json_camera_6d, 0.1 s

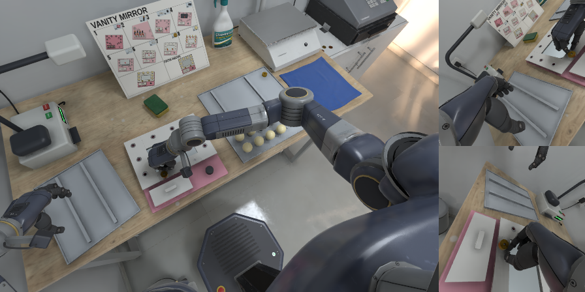R -191 79 717, -3 44 90, -99 12 -10, 1, tips 15 33 125, 16 54 126, 6 44 74, -10 41 66, -21 39 59. L -414 173 533, -3 44 90, 17 89 -42, 74, tips 15 -2 125, 21 -91 126, 4 -91 125, -13 -92 122, -28 -94 108. Base. Camera 1611, 3 -44 -90
{"right": {"position": [-0.191, 0.079, 0.717], "rotation": [0.153, 0.890, -0.429, -0.988, 0.123, -0.097], "gripper": 0.001, "thumb": [0.015, 0.033, 0.125], "index": [0.016, 0.054, 0.126], "middle": [0.006, 0.044, 0.074], "ring": [-0.010, 0.041, 0.066], "little": [-0.021, 0.039, 0.059]}, "left": {"position": [-0.414, 0.173, 0.533], "rotation": [0.984, -0.143, 0.105, 0.174, 0.889, -0.423], "gripper": 0.074, "thumb": [0.015, -0.002, 0.125], "index": [0.021, -0.091, 0.126], "middle": [0.004, -0.091, 0.125], "ring": [-0.013, -0.092, 0.122], "little": [-0.028, -0.094, 0.108]}, "base": [0.000, 0.000, 0.000]}

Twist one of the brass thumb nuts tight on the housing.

{"right": {"position": [-0.190, 0.075, 0.708], "rotation": [0.154, 0.890, -0.429, -0.987, 0.124, -0.098], "gripper": 0.026, "thumb": [0.015, 0.020, 0.125], "index": [0.015, 0.081, 0.124], "middle": [0.006, 0.043, 0.075], "ring": [-0.010, 0.041, 0.066], "little": [-0.021, 0.039, 0.059]}, "left": {"position": [-0.414, 0.172, 0.533], "rotation": [0.984, -0.143, 0.106, 0.174, 0.889, -0.424], "gripper": 0.075, "thumb": [0.015, -0.003, 0.125], "index": [0.021, -0.091, 0.126], "middle": [0.004, -0.091, 0.125], "ring": [-0.013, -0.092, 0.122], "little": [-0.028, -0.094, 0.108]}, "base": [0.000, 0.000, 0.000]}
